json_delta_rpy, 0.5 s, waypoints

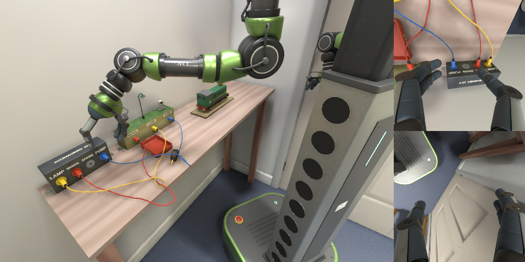R 177 -243 84, 28 -17 -94, 89 -32 32, 126, tips 0 -75 146, 12 74 147, -12 74 147. L 189 645 135, 9 29 -95, -45 86 22, 66, tips 0 42 145, 12 -41 147, -12 -41 147. Base. Camera -360 559 464, 78 -30 -55, -39 -92 -5

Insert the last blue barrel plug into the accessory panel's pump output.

{"right": {"position": {"x": 0.2, "y": 0.4, "z": 0.1}, "index": {"index_x": 0.0, "index_y": -0.1, "index_z": 0.0}, "middle": {"middle_x": 0.0, "middle_y": -0.1, "middle_z": 0.0}}, "left": {"position": {"x": -6.1, "y": -2.6, "z": 10.5}, "rotation": {"roll": 2.9, "pitch": -0.5, "yaw": 0.0}, "grip": 0.53, "thumb": {"thumb_x": 0.0, "thumb_y": 0.9, "thumb_z": 0.0}, "index": {"index_x": 0.0, "index_y": 0.2, "index_z": -0.3}, "middle": {"middle_x": 0.0, "middle_y": -0.1, "middle_z": -0.6}}, "base": {"forward": 0.1, "left": 0.1, "turn_left": 0.0}}
